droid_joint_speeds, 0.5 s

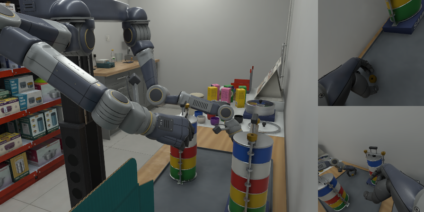R joints 79 95 -125 94 0 35 125, 447 -259 288, -8 71 -70, 98 20 9, 24, tips 15 19 125, 15 74 125, 6 43 74, -10 40 66, -21 39 59. L joints -23 33 35 48 0 -47 -35, 595 106 21, -6 3 -100, -92 39 7, 40, tips 15 -20 125, 24 -74 125, 6 -75 125, -10 -40 66, -21 -39 60. Torso joints 781. Base. Camera 660 -882 575, -38 88 -29, 92 39 -2

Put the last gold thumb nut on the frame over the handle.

[0.00, 0.00, 0.00, 0.00, 0.00, 0.00, 0.00, 0.75, 0.000, 0.000, 0.000, 0.000, 0.000, 0.000, 0.000, 0.000, 0.000, 0.000, 0.000, 0.000, 0.000, 0.000, 0.000, 0.00, 0.00, 0.00, -0.01, 0.00, 0.01, 0.00, 0.79, 0.000, -0.019, -0.001, -0.001, 0.019, 0.000, 0.000, 0.018, 0.000, 0.000, 0.000, 0.000, 0.000, 0.000, 0.000, 0.000, 0.000, 0.000, 0.000]
